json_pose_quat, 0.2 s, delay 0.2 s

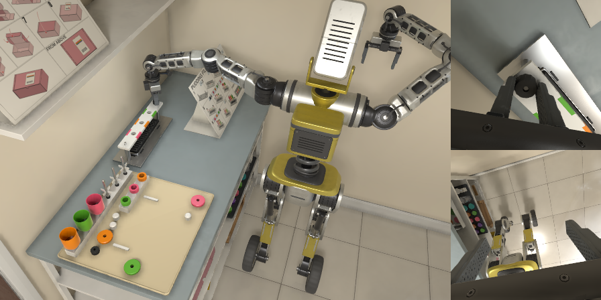R 365 -171 415, 0 0 -100, 0 -100 0, 110. L 127 776 125, 0 0 -100, -77 -64 0, 31. Base. Camera -1166 -34 1250, 68 23 -70, 34 -94 2
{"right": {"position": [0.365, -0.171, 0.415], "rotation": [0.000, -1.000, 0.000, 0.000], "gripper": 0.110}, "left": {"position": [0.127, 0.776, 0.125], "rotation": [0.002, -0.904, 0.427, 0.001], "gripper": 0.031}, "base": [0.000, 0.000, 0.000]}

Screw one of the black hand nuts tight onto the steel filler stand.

{"right": {"position": [0.366, -0.171, 0.415]}, "left": {"rotation": [-0.001, -0.922, 0.386, 0.000], "gripper": 0.042}}
